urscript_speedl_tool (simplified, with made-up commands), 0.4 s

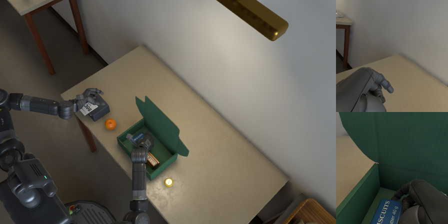R -67 1542 715, -39 82 42, 74 0 67, 47, tips 15 3 125, 15 86 126, 6 45 63, -10 42 56, -22 42 51. L -276 1397 880, 80 58 16, 20 0 -98, 31, tips 15 -15 124, 15 -78 125, 7 -44 74, -10 -40 66, -21 -39 60. Base. Camera 1568, 5 86 50, 100 -6 0

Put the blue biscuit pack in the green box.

right: speedl(in_tool([-0.004, -0.001, 0.006, 0.00, 0.00, 0.00]), a=5)
right: rq_move(171)
right: set_thumb([0.000, 0.000, 0.000])
right: set_index([0.000, 0.000, 0.000])
right: set_middle([0.000, 0.000, 0.000])
right: set_ring([0.000, 0.000, 0.000])
right: set_little([0.000, 0.000, 0.000])
left: speedl(in_tool([0.000, 0.000, 0.000, 0.00, 0.00, 0.00]), a=5)
left: rq_move(174)
left: set_thumb([0.000, 0.000, 0.000])
left: set_index([0.000, 0.000, 0.000])
left: set_middle([0.000, 0.000, 0.000])
left: set_ring([0.000, 0.000, 0.000])
left: set_little([0.000, 0.000, 0.000])
set_base([0.000, 0.000, 0.000])
